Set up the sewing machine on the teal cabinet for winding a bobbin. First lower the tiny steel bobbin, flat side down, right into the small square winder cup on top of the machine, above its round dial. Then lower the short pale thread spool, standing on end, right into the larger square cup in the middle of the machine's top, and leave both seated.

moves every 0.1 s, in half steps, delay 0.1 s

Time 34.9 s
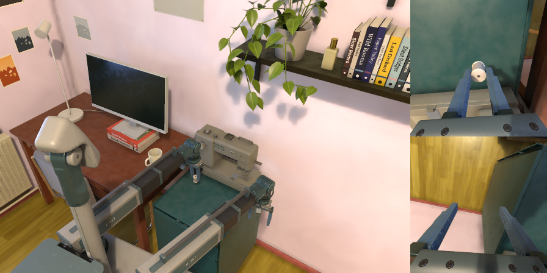C538 R572814500500600500410500544080e554751482 L497814571507599509418500557026e477751545

R499440498e500456500 L497440499e499456498
R499440498e500456500 L497440499e500456500
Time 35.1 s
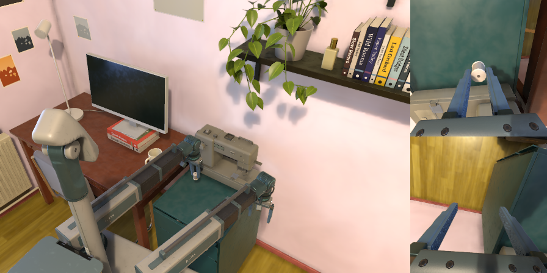C538 R572809500500600500410500544080e554746482 L497809571507599509418500557026e477746545

R499440498e500456500 L499440498e500456500
R498440501e500456500 L499440498e500456500
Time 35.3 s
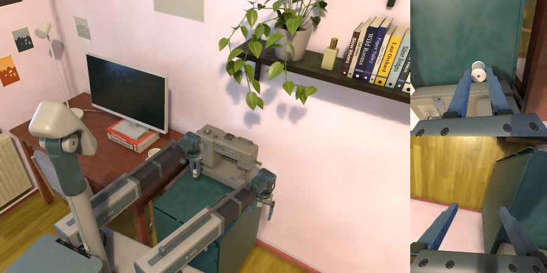C538 R572804500500600500410500544080e554741482 L497804571507599509418500557026e477741545

R500440500e500456500 L499440498e500456500
R499440498e500456500 L499440498e500456500
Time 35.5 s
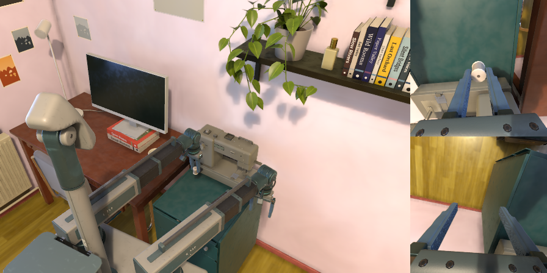C538 R572799500500600500410500544080e554736483 L497799571507599509418500557026e477736545

R499440498e500456500 L500440500e500456500
R497440499e500456500 L498440501e500456500
